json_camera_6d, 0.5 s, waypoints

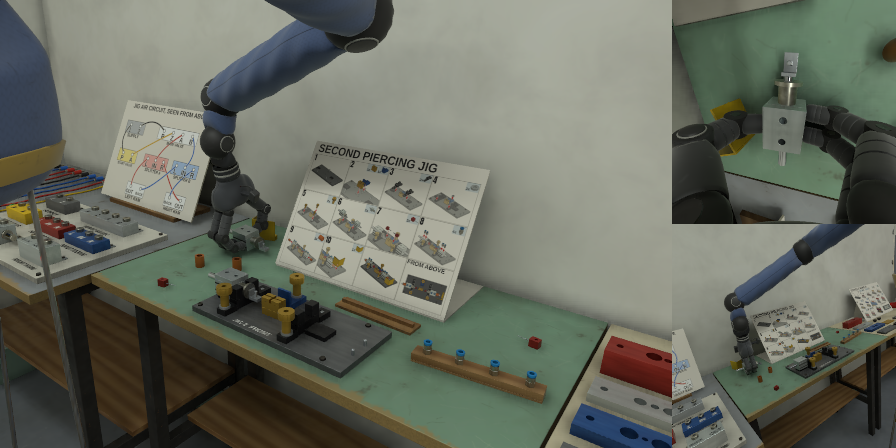R -216 41 1357, 17 84 51, -65 48 -58, 37, tips 0 -29 157, 15 31 161, -15 31 161. Base. Camera 521, 2 -94 -34
{"arm": {"position": [-0.216, 0.041, 1.357], "rotation": [0.739, 0.240, -0.630, -0.654, 0.484, -0.582], "gripper": 0.037, "thumb": [0.000, -0.029, 0.157], "index": [0.015, 0.031, 0.161], "middle": [-0.015, 0.031, 0.161]}, "base": [0.000, 0.000, 0.000]}

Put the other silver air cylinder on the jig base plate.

{"arm": {"position": [-0.214, 0.015, 1.342], "rotation": [0.600, 0.283, -0.748, -0.775, 0.435, -0.458], "gripper": 0.022, "thumb": [0.000, -0.015, 0.150], "index": [0.015, 0.016, 0.153], "middle": [-0.015, 0.016, 0.154]}, "base": [0.000, 0.000, 0.000]}
